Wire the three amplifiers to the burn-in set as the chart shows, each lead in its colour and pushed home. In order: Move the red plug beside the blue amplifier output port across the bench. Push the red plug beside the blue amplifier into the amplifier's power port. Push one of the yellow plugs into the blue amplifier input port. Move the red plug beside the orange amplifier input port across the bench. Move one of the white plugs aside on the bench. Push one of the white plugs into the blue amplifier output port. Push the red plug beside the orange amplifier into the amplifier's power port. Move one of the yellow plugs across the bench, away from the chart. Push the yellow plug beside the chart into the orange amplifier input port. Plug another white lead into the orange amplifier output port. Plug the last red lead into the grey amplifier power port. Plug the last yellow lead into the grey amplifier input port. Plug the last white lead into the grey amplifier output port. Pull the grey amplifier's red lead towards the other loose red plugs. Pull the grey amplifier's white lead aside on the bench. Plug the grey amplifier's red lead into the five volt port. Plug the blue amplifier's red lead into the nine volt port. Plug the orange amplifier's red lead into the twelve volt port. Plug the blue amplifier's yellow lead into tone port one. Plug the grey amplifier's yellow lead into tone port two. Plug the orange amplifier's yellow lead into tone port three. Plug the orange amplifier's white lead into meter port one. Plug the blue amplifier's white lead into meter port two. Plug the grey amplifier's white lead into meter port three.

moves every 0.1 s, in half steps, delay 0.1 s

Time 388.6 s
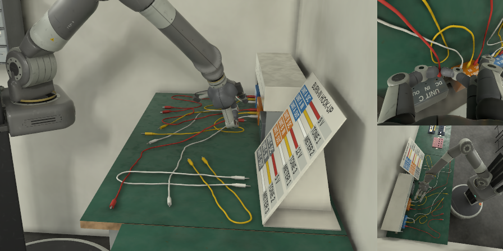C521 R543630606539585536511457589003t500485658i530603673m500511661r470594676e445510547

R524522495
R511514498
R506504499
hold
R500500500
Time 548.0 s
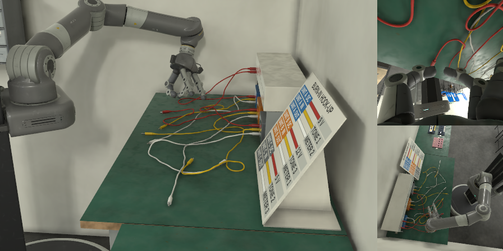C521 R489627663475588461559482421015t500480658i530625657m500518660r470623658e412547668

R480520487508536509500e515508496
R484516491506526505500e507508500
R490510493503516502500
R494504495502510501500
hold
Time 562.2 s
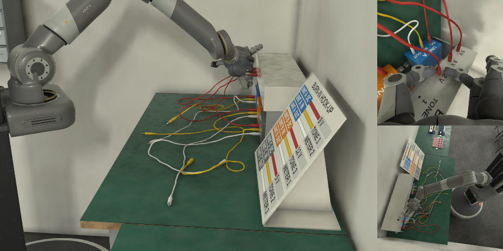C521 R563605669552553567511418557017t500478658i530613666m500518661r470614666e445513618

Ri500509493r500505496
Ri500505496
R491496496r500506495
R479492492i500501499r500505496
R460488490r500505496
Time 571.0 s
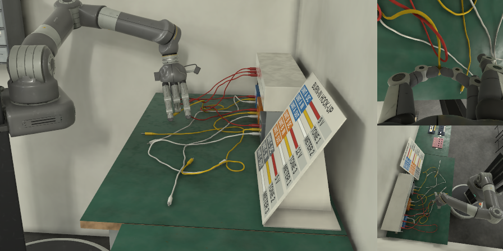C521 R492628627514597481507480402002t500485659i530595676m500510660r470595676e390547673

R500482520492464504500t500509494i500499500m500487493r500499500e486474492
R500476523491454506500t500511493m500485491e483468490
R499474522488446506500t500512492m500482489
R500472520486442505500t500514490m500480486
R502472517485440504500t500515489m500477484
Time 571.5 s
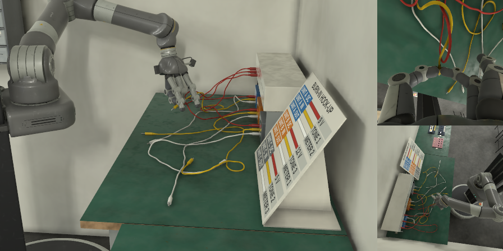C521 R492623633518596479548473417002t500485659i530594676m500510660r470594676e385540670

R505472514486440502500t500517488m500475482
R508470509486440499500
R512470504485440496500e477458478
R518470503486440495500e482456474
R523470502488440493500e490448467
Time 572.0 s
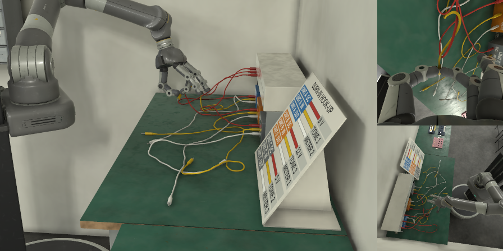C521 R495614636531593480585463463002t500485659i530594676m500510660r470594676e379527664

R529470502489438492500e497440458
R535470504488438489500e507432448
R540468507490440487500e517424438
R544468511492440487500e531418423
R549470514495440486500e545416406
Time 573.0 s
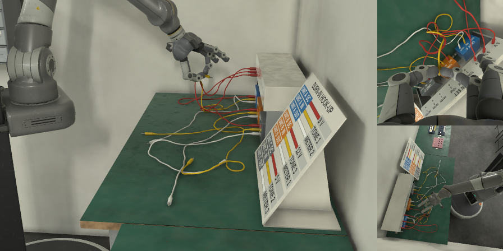C521 R518598644555581520557446562002t500485659i530594676m500510660r470594676e395490625

R537478528504458491500e548492456
R537476528507456490500e549498462
R541474528510456490500e555506474
R553470530513456490500e565514487
R567470521517464490500e575524497
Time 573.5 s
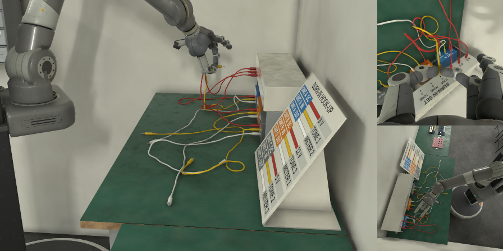C521 R528591653549575545522440577002t500485659i530594676m500510660r470594676e408489614

R586468502525482494500
R590486490531494496500
R578524489532498497500
R559556492528500496500
R536570495520502497500m500476483
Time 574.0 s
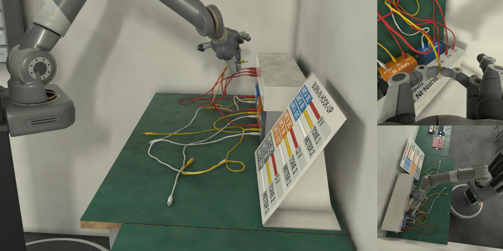C521 R550590653546559566508423563002t500485659i530594676m500510660r470594676e430498614

R519566494513502500500
R510556497
R506542499t500516488m500477485
R503524500t500513491i500497501m500482489r500497501
R500512500501500498500t500510493i500495502m500487493r500495502
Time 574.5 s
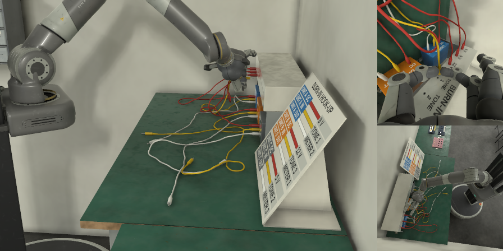C521 R554604653547554570508418557002t500485659i530594676m500510660r470594676e443508614

Rt500509494i500498501m500489494r500498501
Ri500501500r500501500
hold
hold
Ri500501499r500501499
hold
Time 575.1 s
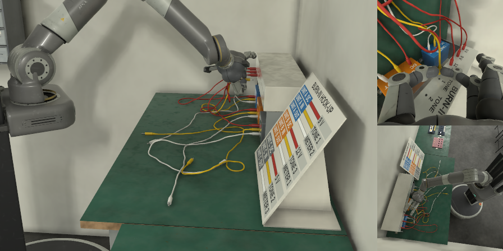C521 R554605653547553570508418557002t500485658i530593677m500511661r470593677e443509614

hold
R504498498
R510498497
R510498497
R510498497
R510498497
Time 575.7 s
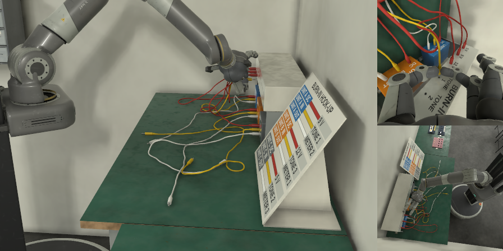C521 R556605652547553570508418557002t500485658i530593676m500511661r470594676e444510614

R508500499
R507500500
R506500502
R506500502
R504502501
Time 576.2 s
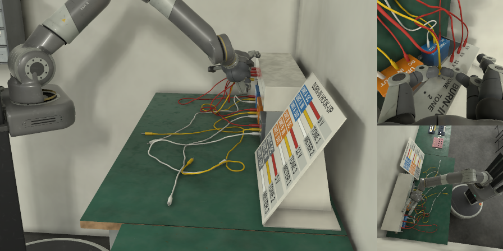C521 R558605652547553570508418557002t500485658i530594676m500511661r470594676e445511614

R504500501
R506500499
R508500499
R508500499t500509494i500501500m500487492r500501500
R510500497t500511493m500484490
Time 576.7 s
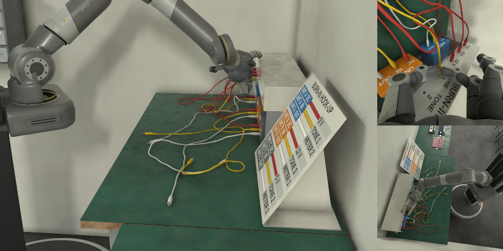C521 R560605652547553570508418557002t500485658i530594676m500511661r470594676e446512614

R511500498t500512492m500482488
R510498497t500514491m500479486
Rt500515490m500477484
Rt500517488m500475482
hold
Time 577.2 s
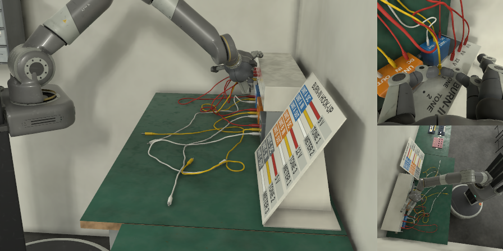C521 R561605652547553570508418557002t500485658i530595676m500511661r470595676e447513614

hold
R501500498t500509495m500486492
R500500500t500499500m500499500
R497502500t500498500m500501500
R495504504498502499500t500497500m500503500
R492506507500502497500t500496500m500505500
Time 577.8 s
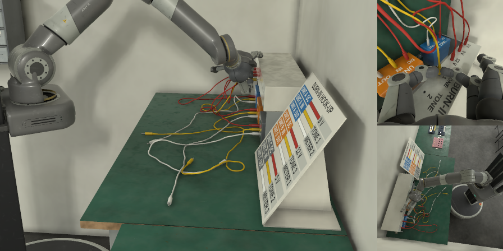C521 R560605652547553570508418557003t500484658i530595676m500511661r470595676e447512614

R491508508500502497500t500494500i500509496m500507500r500509496
R492508507500502497500t500496500i500517491r500517491
R495504506500502497500t500498499i500517490m500503499r500517490
R498502503i500516489r500516489
Ri500514490r500514490
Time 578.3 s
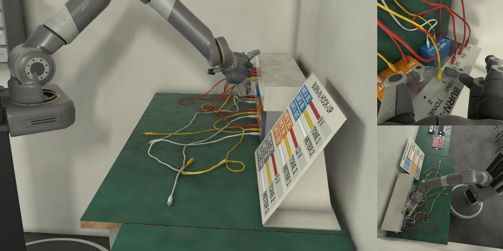C521 R559607654550552569507418557015t500479658i530611667m500518660r470611667e445512616

Ri500511492r500510492
Ri500506495r500506495
hold
hold
Rt500505500i500502498m500495500r500501499
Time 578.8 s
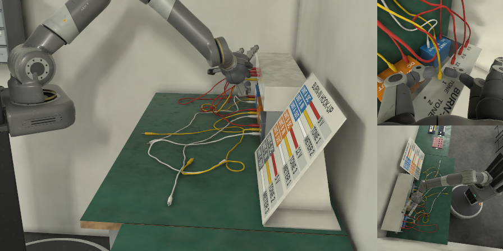C521 R559607654550552569507418557015t500479657i530622659m500518660r470624657e445512616

hold
Rm500495500
Rt500504500m500495500
Rm500495500
Rt500500501m500500501
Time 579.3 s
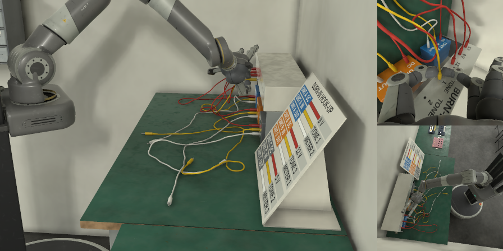C521 R559607654550552569507418557004t500484658i530622660m500512660r470625657e445512616

Rt500505497i500501499m500490494r500497503
Rt500512493i500498502m500480487r500493506
Rt500516489i500494505m500474481r500493506
Rt500515491i500492506m500475483r500492506
R501500498t500515491i500491506r500492506
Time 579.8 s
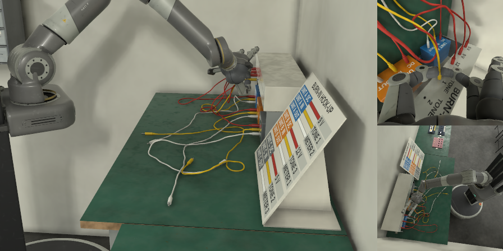C521 R559607654550552569507418557000t500487656i530618663m500510659r470618662e445512616

R504500498i500493505r500492506
R508500496i500492505r500492505
R514498495i500492505r500492505
R516498495r500492505
R519500494i500495503r500492505
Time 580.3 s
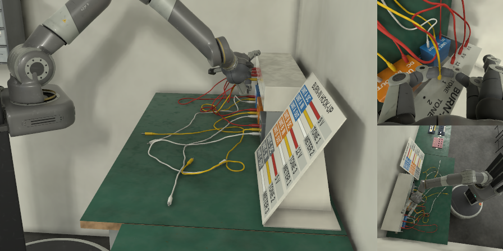C521 R559607654550552569507418557000t500487656i530605672m500510659r470606671e446512616

R523500492
R522500491
R519498492
hold
R513498492
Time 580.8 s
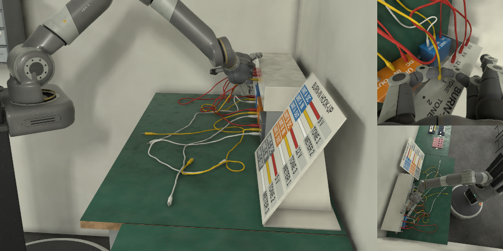C521 R561607654550552569507418557000t500487656i530601674m500510659r470599675e447513616

R506500495
R504500495
R504500495
R502500497
hold
R505500496
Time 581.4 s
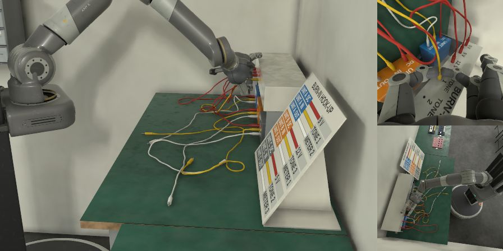C521 R560607654550552569507418557000t500487656i530601674m500510659r470599675e446512616

R504500495t500512493i500501499m500478486r500503498
R501500496t500504497i500511493m500490493r500512493
R500500497t500494501i500519487m500505499r500519487
Rt500491502i500520486m500510501r500516489
R494496495t500491502i500514489m500511501r500512491
R484492491t500494501r500509492
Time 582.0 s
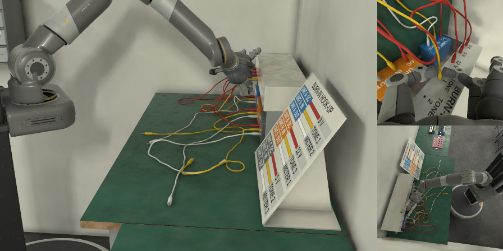C521 R560607654550552569507418557012t500481657i530620661m500516659r470618663e446512616

R470484487t500498500m500502500
R456476485498500499500r500503497
R440474490492500501500m500499500r500503497
R421476498483498502500r500503497
R408480499478496503500r500503497
